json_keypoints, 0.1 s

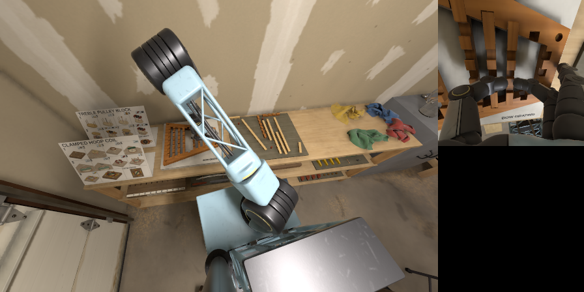R 636 122 59, -1 -15 -99, -14 -98 15, 8, tips 0 -18 158, 30 100 175, 0 14 160, -30 95 176. Base. Head -16 57. Camera 7 185 929, 52 -15 -84, -27 -96 0
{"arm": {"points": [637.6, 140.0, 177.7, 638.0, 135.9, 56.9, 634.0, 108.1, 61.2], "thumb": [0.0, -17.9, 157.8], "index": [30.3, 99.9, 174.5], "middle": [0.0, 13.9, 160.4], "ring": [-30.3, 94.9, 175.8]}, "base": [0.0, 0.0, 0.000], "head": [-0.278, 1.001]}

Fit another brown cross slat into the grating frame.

{"arm": {"points": [637.7, 139.9, 177.5, 637.5, 131.7, 57.3, 634.7, 112.1, 60.4], "thumb": [0.0, -16.9, 157.8], "index": [30.3, 99.5, 174.7], "middle": [0.0, 12.9, 160.4], "ring": [-30.3, 94.7, 175.9]}}
